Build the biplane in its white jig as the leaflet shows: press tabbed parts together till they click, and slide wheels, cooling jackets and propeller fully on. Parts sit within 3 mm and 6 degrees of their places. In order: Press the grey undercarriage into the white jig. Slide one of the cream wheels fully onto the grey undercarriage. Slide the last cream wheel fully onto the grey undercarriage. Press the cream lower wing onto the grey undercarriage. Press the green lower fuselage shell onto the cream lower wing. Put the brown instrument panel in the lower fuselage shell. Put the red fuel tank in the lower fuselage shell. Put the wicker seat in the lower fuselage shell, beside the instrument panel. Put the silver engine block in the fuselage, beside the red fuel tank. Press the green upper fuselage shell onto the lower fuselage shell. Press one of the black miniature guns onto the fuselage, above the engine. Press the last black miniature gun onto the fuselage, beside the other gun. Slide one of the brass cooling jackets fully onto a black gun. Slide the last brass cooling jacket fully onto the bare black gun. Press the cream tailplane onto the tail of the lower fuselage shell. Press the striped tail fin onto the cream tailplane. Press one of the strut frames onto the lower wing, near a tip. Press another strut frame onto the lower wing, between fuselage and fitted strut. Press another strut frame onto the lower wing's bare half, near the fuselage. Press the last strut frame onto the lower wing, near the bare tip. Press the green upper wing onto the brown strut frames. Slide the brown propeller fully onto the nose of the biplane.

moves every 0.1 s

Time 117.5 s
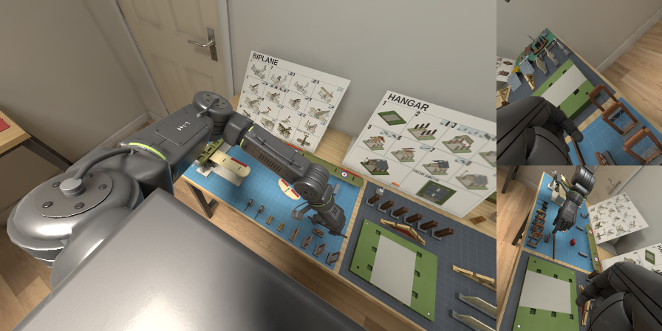C556 R625596224500600500454500589027t512512605i513567605m505537562r491534555l482533550e592543148 L555639286500600500416500554025t513486604i513435605m505463563r492466556l482467550e474573334 E532556

L502500499
hold
hold
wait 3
L498499501
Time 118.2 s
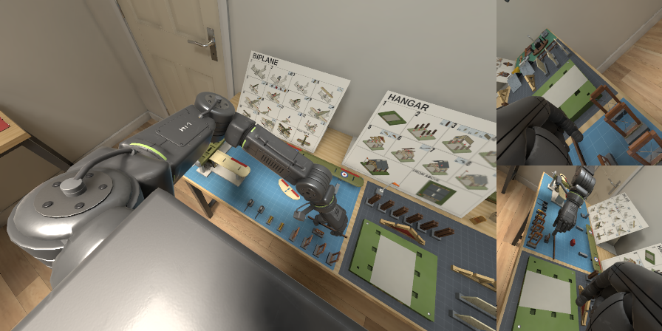C556 R625596224500600500454500589027t512512605i513567605m505537562r491534555l482533550e592543148 L556639286500600500416500554025t513486604i513435605m505463563r492466556l482467550e475574334 E532556

hold
hold
L498500500
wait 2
L499501500
